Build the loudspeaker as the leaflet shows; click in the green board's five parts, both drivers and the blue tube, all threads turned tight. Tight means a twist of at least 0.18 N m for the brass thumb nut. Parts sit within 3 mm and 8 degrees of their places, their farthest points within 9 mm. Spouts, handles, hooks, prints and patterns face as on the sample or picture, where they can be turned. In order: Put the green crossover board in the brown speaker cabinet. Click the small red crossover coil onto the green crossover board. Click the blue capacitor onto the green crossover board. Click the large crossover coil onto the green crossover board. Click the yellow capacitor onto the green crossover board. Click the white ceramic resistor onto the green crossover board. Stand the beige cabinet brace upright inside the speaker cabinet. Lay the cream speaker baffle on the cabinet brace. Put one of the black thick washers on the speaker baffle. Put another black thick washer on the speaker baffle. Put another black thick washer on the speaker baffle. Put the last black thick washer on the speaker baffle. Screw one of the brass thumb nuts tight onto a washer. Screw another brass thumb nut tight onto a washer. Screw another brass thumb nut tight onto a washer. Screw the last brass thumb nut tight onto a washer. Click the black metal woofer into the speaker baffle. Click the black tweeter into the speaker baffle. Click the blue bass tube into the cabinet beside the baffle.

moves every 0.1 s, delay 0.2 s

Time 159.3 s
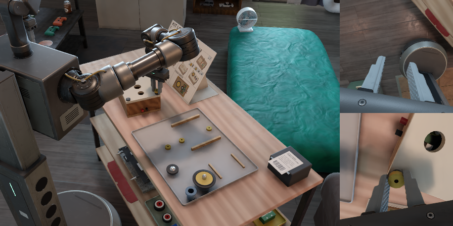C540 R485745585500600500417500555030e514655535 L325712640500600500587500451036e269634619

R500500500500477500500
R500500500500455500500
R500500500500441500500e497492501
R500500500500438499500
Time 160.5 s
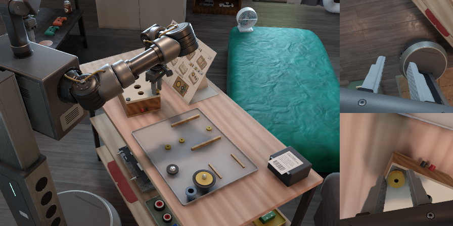C540 R485745585500600500457500409033e512650536 L325712640500600500587500451036e269633619

R500500500500438500500e498497501
R500500499500437499500
R500500500500438500500
R500499500500438500500
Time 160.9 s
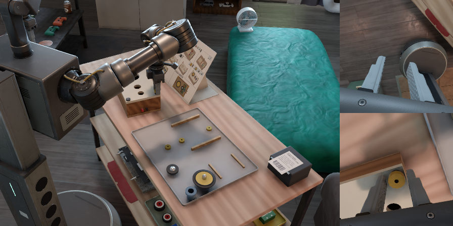C540 R485745585500600500539500408033e510647536 L325712640500600500587500451036e269634619

R500499500500438500500e502502499
R500500500500438500500
R501500500500439500500
R501500500500438500500
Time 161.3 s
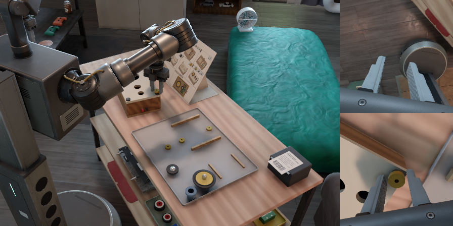C540 R485745585500600500595500467033e510647536 L325712640500600500587500451036e269634619

R500500500500438500500e501502499
R499500500500437500500
R500500500500438500500
R500499500500438500500
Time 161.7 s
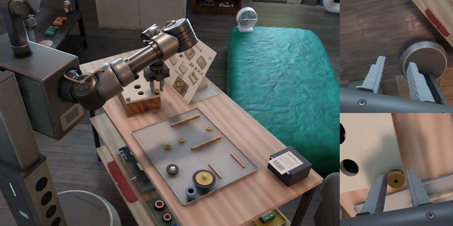C540 R485745585500600500592500538033e510647536 L325712640500600500587500451036e269633619

R500500500500438500500e501503500
R500500499500440500500
R500500499500453500500
R500500500500468500500
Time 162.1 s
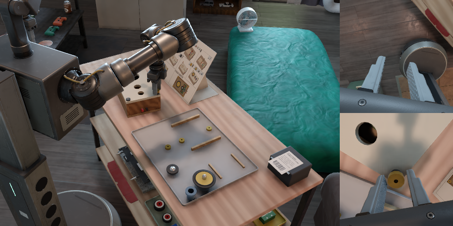C540 R485745585500600500524500597033e510647536 L325712640500600500587500451036e269634619

R500500500500484500500
hold
R500499500500499500500
R500500500500500500492
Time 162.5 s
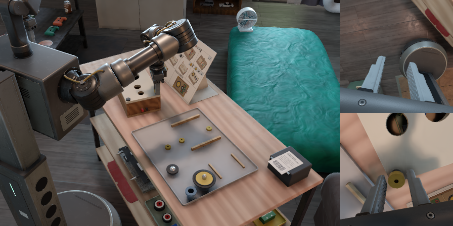C540 R485745585500600500476500597033e510647536 L325712640500600500587500451036e269634619

hold
hold
R500500500500500500492
R500500500500500500492
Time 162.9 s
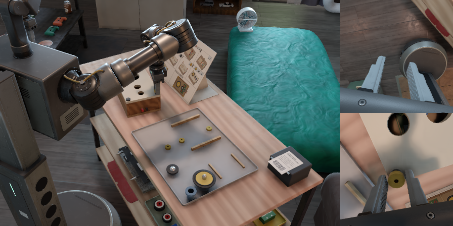C540 R485745585500600500475500597025e510647536 L325712640500600500587500451036e269634619

hold
hold
R500500500500500500492
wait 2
R500500500500523500500
R500500500500546500500
R500500500500561500500
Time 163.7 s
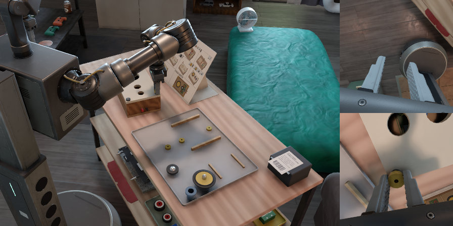C540 R485745585500600500475500597023e510647536 L325712640500600500587500451036e269634619

R500500500500562500500
R500500500500563500500
R500500500500562500500
R500500500500561500500e502504499
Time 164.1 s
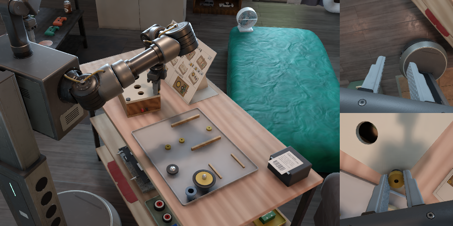C540 R485745585500600500533500594023e512650536 L325712640500600500587500451036e269634619

R500500500500562500500
R500500500500562500500
R500500500500562500500
R500500500500562500500e500500500
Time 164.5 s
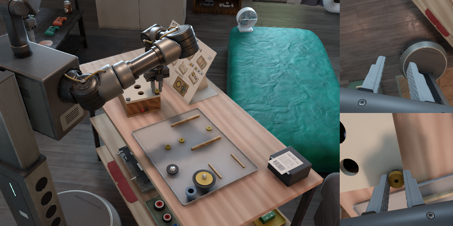C540 R485745585500600500596500529023e513653536 L325712640500600500587500451036e269634619

R500500500500561500500e498495501
R500500500500562500500
R500500500500562500500
R500500500500562500500e501501499
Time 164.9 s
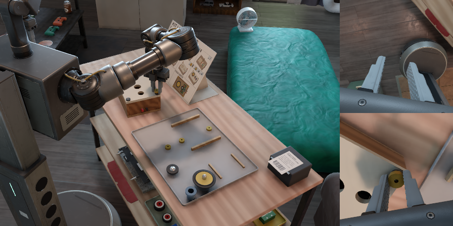C540 R485745585500600500586500449023e513654536 L325712640500600500587500451036e269634619

R500500500500563500500e498494501
R500500500500562500500
R500500500500562500500
R500500500500562500500e501505500
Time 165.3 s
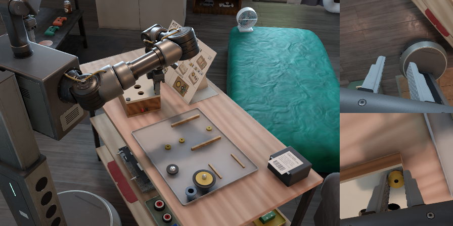C540 R485745585500600500520500402023e513654535 L325712640500600500587500451036e269633619

R500500500500562500500e499497500
R500500500500562500500e498493500
R500500500500562500500
R500500500500562500500
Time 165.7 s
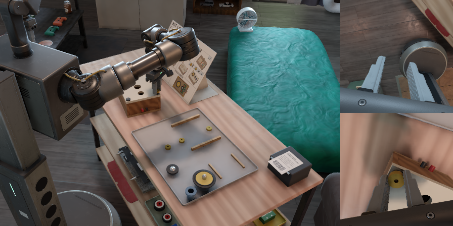C540 R485746585500600500441500420023e513654535 L325712640500600500587500451036e269634619

R500500500500563500500e501505500
R500500500500562500500e498496501
R500500500500560500500
R500500500500548500500e499498501
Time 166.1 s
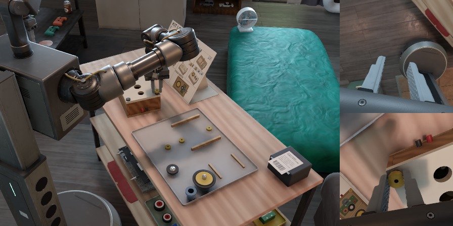C540 R485746585500600500401500490023e514655535 L325712640500600500587500451036e269634619

R500500500500532500510
R500500500500516500500
hold
hold
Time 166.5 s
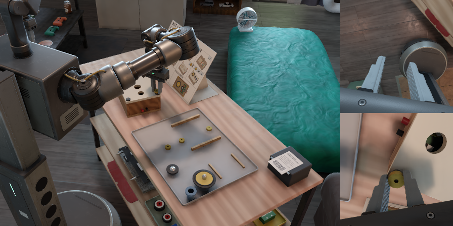C540 R485746585500600500415500552025e513654535 L325712640500600500587500451036e269633619

R500499500500496500500
R500499499500477500500
R500500499500455500500
R500500500500442500500e497492501
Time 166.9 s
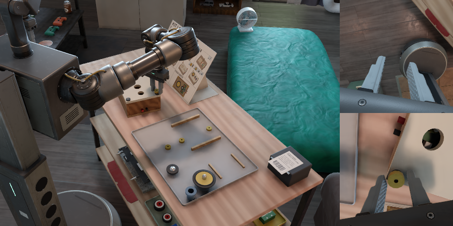C540 R485746585500600500417500556033e513654535 L325712640500600500587500451036e269634619

R500500500500439500500
R500500500500438499500
R499500500500438500500e497493502
R500500500500438500500
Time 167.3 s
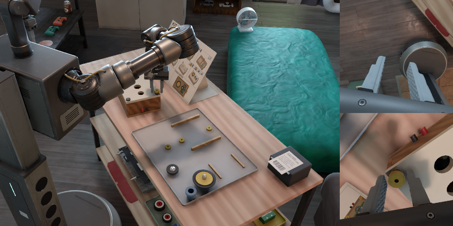C540 R485745585500600500400500492033e512652535 L325712640500600500587500451036e269634619

R500500500500438500500
R500500499500438500500e496492501
R500499499500439500500
R500499500500439500500
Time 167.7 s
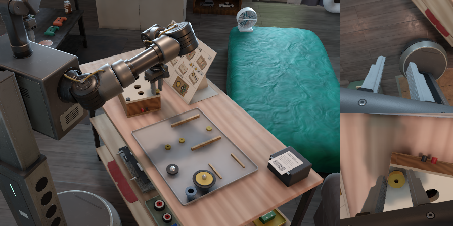C540 R485746585500600500431500427033e512650536 L325712640500600500587500451036e269633619

R500500500500439499500e501502500
R500500500500439500500
R500500500500438500500
R500500500500438500500
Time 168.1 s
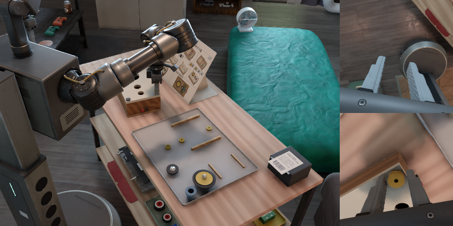C540 R485745585500600500507500400033e510648536 L325712640500600500587500451036e269634619

R500500500500438500500e501502500
R500500500500438500500
R500500500500439500500
R500500500500438500500
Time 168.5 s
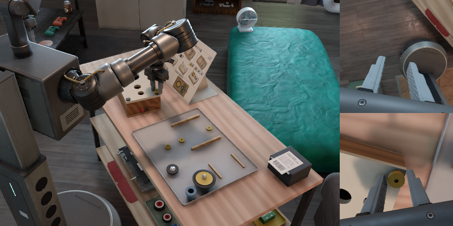C540 R485746585500600500578500437033e510648536 L325712640500600500587500451036e269634619

R500500500500438500500e501502499
R500499500500438500500
R500500500500439500500
R500500500500439500500
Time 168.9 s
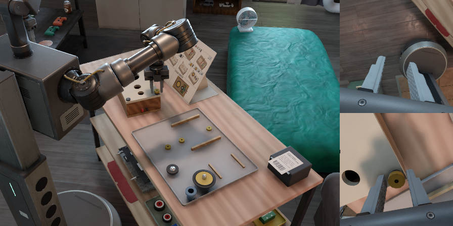C540 R485746585500600500599500515033e510647537 L325712640500600500587500451036e269634619

R500500500500438500500e502503499
R500499500500438500500
R500500499500441500500
R501500499500453500500
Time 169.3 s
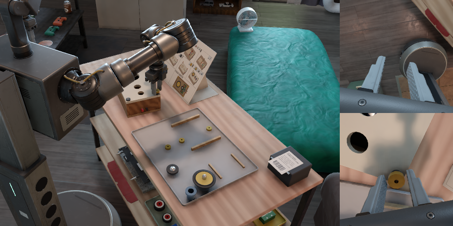C540 R485745585500600500547500588033e510647536 L325712640500600500587500451036e269634619

R500500500500469500500
R500500501500485500500
hold
hold
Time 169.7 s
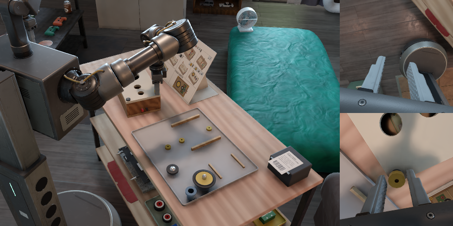C540 R485745585500600500484500599033e510647536 L325712640500600500587500451036e269634619

R500500499500500500492
hold
hold
R500499500500501500492
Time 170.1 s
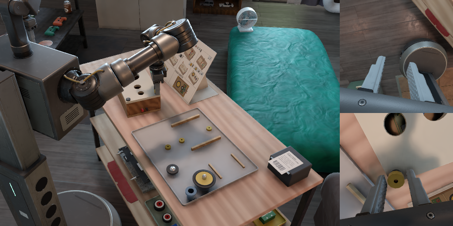C540 R485746585500600500480500598033e510647536 L325712640500600500587500451036e269634619

hold
hold
hold
R500499500500500500492
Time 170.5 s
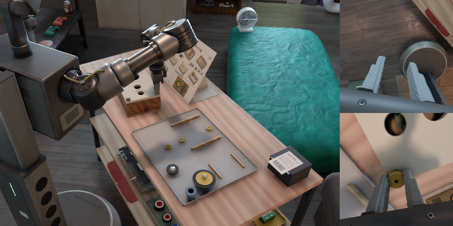C540 R485746585500600500480500598023e510647536 L325712640500600500587500451036e269634619

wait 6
R500498500500522500500
R500499500500544500500
R500499500500558500500e502504499
R500499500500560500500
R500499500500560500500
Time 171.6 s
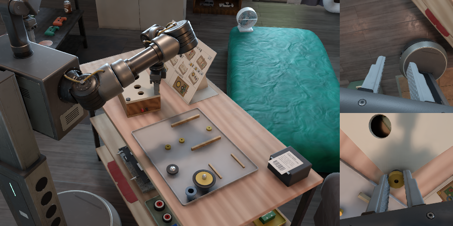C540 R485746585500600500516500599023e511648536 L325712640500600500587500451036e269634619

R500499500500560500500
R500499500500560500500e503505499
R500499500500560500500
R500499500501561500500
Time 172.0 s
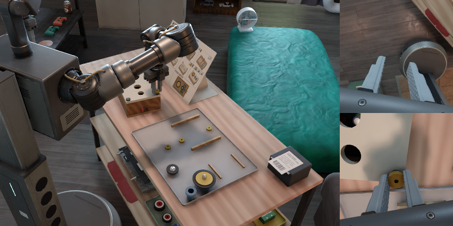C540 R485746585500600500583500556023e512651536 L325712640500600500587500451036e269634619

R500499500501560500500
R500499500501560500500e502504498
R500499500500560500500
R500499500500560500500e499498500
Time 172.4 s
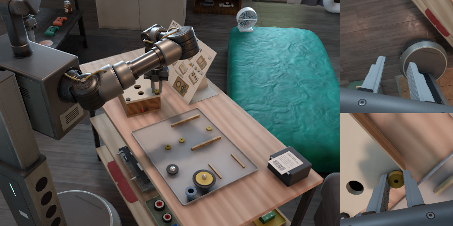C540 R485746585500600500598500480023e513654536 L325712640500600500587500451036e269633619

R500499500500560500500e499494499
R500499500500560500500
R500499500500560500500
R500499500500560500500e502504499
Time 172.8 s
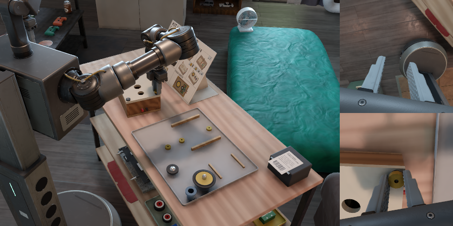C540 R485746585500600500552500415023e513653536 L325712640500600500587500451036e269634619

R500499500500560500500e499495500
R500499500500560500500
R500499500500558500500e499498500
R500499500500546500500
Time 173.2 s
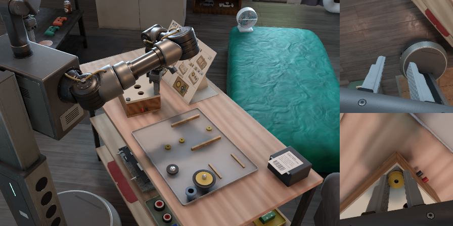C540 R485746585500600500475500403023e513654535 L325712640500600500587500451036e269633619

R500499500500533500500
R500499500500527500500
R500499500500528500500
R500499500500530500500e499499501
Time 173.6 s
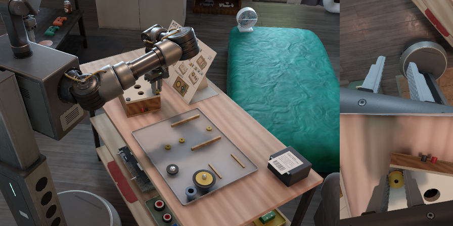C540 R485746585500600500426500432023e513654535 L325712640500600500587500451036e269634619

R500499500500529500500e497491501
R500499500500520500500
hold
R500498500500503500500
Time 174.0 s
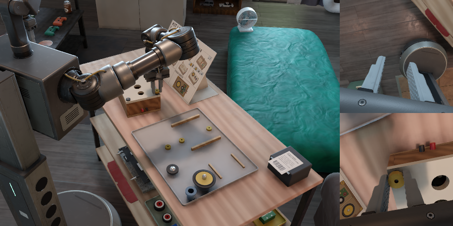C540 R485746585500600500407500464023e513654535 L325712640500600500587500451036e269633619

hold
hold
R500498500500501499511
hold
hold
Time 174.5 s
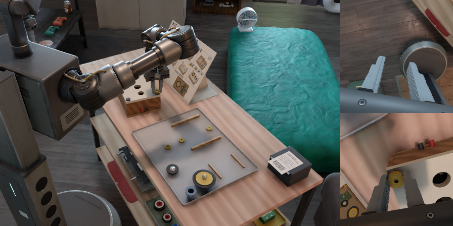C540 R485746585500600500405500468023e513653535 L325712640500600500587500451036e269634619

hold
R500495499500500500505
R501484499500498500500
R504477492500489500500
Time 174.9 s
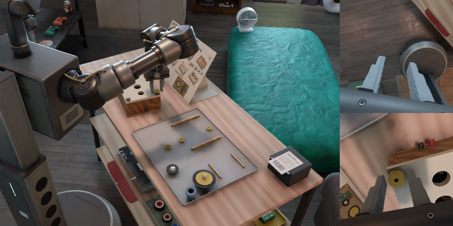C540 R485745585500600500405500468034e513653536 L325712640500600500587500451036e269633619

R509478479500475500500
R515486468500462500500e511488466
R517494464500456500500e512493463
R518498464499455500500e512496463
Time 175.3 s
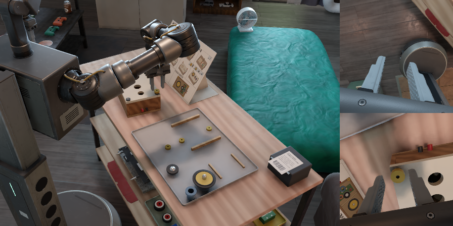C540 R486739583501600500409501460039e514648531 L325712640500600500587500451036e269634619

R518500463499454500500e512501462
R517501464499454500500e512503461
R517504463500454500500e511507460
R517508463500454500500e510510460
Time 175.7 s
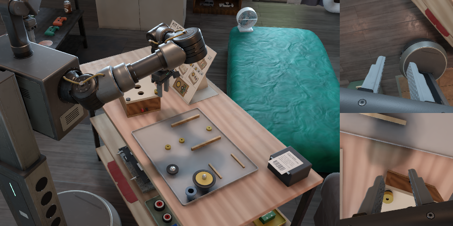C540 R494737568500600500452500412039e519647516 L325712640500600500587500451036e269634619

R518513463500454500500e509514461
R518519463499454500500e508518463
R518524464500454500500e506521464
R517530464500454500500
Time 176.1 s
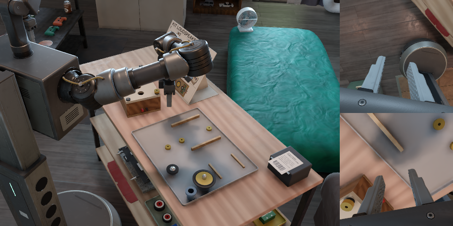C540 R500739555500600501504501400039e523650500 L325712640500600500587500451036e269634619

R517533464500454499500
R517536464500454499500
R517538465500455500500
R514536470500463500500e499530469
